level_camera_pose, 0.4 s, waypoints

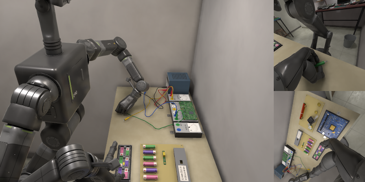R -60 584 501, 34 29 90, 17 92 -36, 96, tips 15 -12 123, 21 106 124, 4 106 125, -13 107 122, -28 104 102. L -97 837 1123, -31 92 26, 65 0 76, 9, tips 18 -30 107, 18 -65 108, 6 -43 74, -10 -40 66, -22 -39 59. Base. Camera 835, 0 52 85, 100 -1 0
R485646375534529590517592464096t500500500i500500500m500500500r500500500l500500500 L476709531469592526565500576009t500500500i500500500m500500500r500500500l500500500 B500500500

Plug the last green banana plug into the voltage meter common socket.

L476709531469592526565500576000t500495500i501509500l500499500
